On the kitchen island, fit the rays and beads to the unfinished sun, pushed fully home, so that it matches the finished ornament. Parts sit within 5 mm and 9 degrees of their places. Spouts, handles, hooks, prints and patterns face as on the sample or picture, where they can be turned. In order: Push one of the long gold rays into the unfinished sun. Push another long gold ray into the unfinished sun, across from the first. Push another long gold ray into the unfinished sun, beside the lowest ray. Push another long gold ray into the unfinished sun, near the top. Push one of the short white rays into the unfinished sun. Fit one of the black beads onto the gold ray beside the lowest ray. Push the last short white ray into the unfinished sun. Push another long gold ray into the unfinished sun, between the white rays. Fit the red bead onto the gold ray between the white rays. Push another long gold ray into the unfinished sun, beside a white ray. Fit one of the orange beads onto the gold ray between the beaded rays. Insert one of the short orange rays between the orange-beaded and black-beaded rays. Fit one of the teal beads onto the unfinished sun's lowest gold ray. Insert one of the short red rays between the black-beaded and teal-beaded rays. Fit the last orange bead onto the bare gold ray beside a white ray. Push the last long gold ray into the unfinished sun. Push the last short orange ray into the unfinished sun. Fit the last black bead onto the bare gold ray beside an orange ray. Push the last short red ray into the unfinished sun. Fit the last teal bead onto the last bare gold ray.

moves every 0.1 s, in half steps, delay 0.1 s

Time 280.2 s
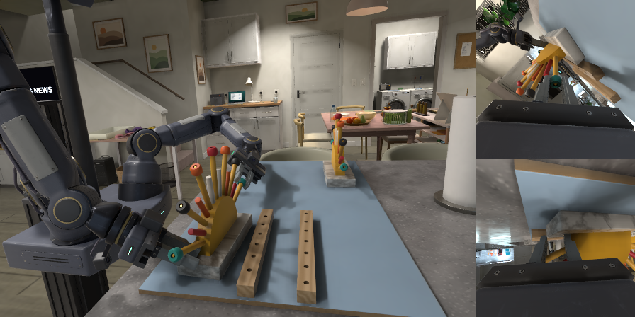C514 R478580374584554507492499600030e396478378 L500567441483519403574567500021e479537566

R499502503
R501502502497500504500
hold
hold
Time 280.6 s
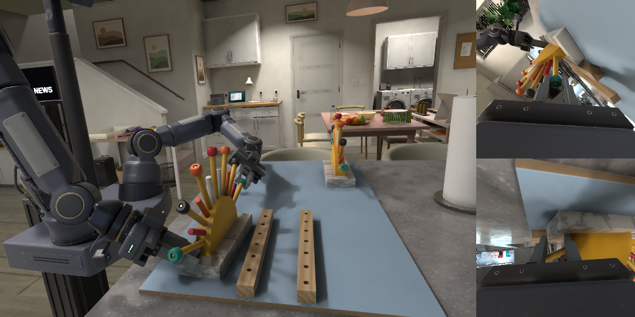C514 R478580374582557506493500600030e395477379 L500567441483519403574567500021e479537567

R489494501 L495500494502500499510
R480488496 L496500495500500500504
R475486490499500503500 L496500495500500500500
R473490484500500504500 L496500497
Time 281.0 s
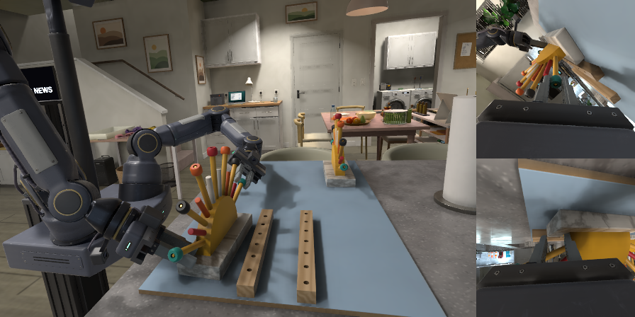C514 R477579373582557506492500600031e393476381 L500567441483519403574567500021e479537567

R472496478500500509500
R471502476500500513500 L496498502
R466508476499500516500 L500494509
R464512480499500516500 L504492522
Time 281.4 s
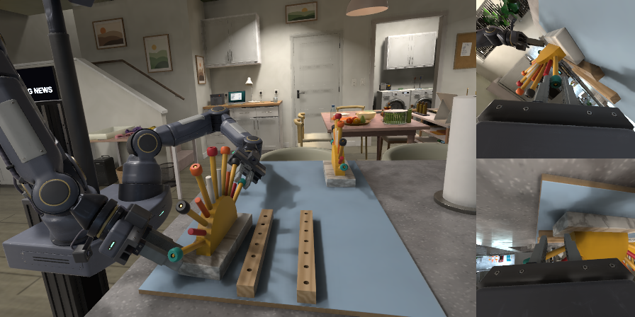C514 R471577369578562506492500600031e388474384 L500567441483519403574567500021e479536567

R462512480499500516500 L507490534
R461512483499500516500 L506490535
R460512486499500516500 L495492545
R460510486497500517500 L482496555
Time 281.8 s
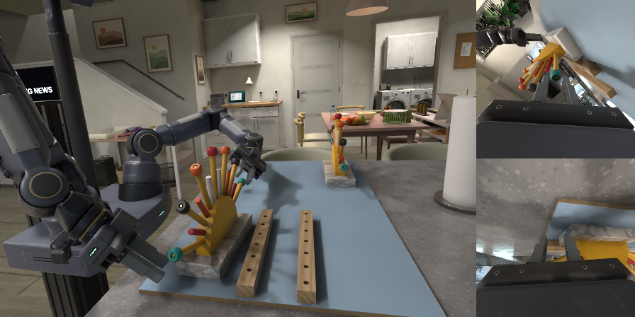C514 R464580366571570506492500600031e386473386 L501565446483519403574567500025e476535570

R460506486497500517500 L460500561
R463504487498500514500 L447504556
R467500487499500512500 L445508548
R474496488500500509500 L454510538
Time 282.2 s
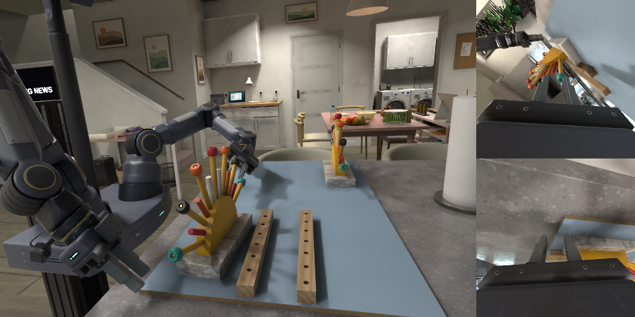C514 R455582362561579504492500600031e384472389 L495565459483519403574567501025e466533580

R481496489 L465510523
R488496493499500503500 L475506512
R493498494 L487504504
hold
